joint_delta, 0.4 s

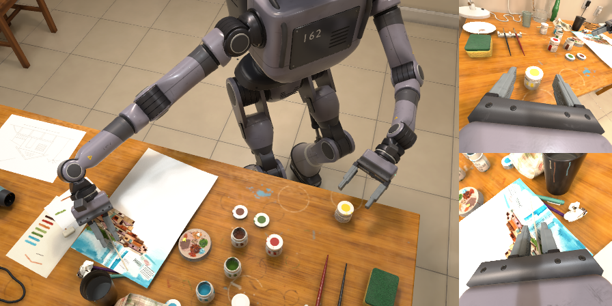R joints 10 67 34 31 -96 77 -76, 346 -775 34, 70 9 -70, 12 -99 -1, 24. L joints 47 3 -52 71 -106 38 -38, 545 -133 70, 32 -88 -34, -94 -34 0, 75. Torso joints 269. Camera 936 -654 1055, -55 23 -80, 44 90 -4

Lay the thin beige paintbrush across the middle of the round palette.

R517496486478499493482500
